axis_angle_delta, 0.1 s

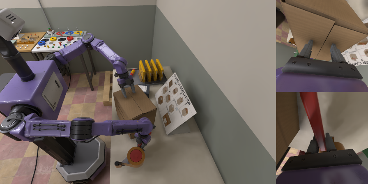R 620 -249 76, -11 -11 -99, 70 -72 1, 26. L 574 29 287, 21 -37 -90, 87 49 1, 60. Base. Camera 552 -606 961, 9 69 -72, 99 -12 1

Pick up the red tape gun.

right position: 1.0 -0.1 3.7; rotation: 0.53 -0.84 -0.13 11.3; gripper: 0.0
left position: 0.1 0.0 -0.4; rotation: 0.76 0.64 -0.12 0.2; gripper: 6.0
base: 0.0 0.0 0.0
